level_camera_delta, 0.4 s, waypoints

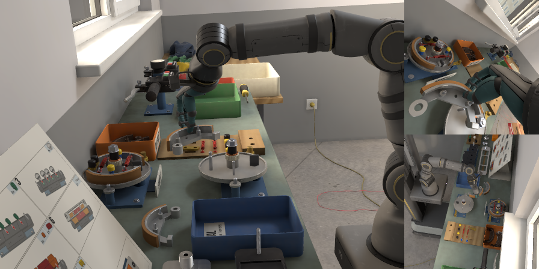R -48 311 920, -4 100 -2, -40 0 92, 5, tips 13 29 104, 20 47 105, 6 47 104. Base. Camera 463, -2 34 94, 100 5 0

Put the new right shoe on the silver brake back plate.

R587509570500561501495t502517493i498490496m500493496
